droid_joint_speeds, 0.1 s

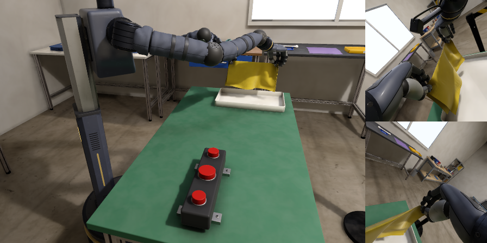R joints 73 26 -58 48 44 -42 22, 829 -259 202, 34 1 -94, 94 3 34, 0, tips 18 43 122, 23 57 126, 4 52 124, -12 48 122, -28 50 109. L joints 64 -2 -63 78 6 -80 60, 660 -100 205, 34 -2 -94, -94 6 -34, 0, tips 18 -42 123, 23 -57 126, 4 -54 126, -12 -49 122, -27 -50 109. Torso joints 754. Base. Camera -182 -1206 542, 39 80 -46, 89 -45 -3

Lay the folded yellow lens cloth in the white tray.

[-0.08, -0.19, -0.03, -0.32, -0.04, 0.25, -0.05, 1.00, 0.000, 0.000, 0.000, 0.000, 0.000, 0.000, 0.000, 0.000, 0.000, 0.000, 0.000, 0.000, 0.000, 0.000, 0.000, 0.04, 0.13, -0.28, -0.14, 0.12, 0.26, 0.23, 1.00, 0.000, 0.000, 0.000, 0.000, 0.000, 0.000, 0.000, 0.000, 0.000, 0.000, 0.000, 0.000, 0.000, 0.000, 0.000, 0.008, 0.000, 0.000, 0.00]
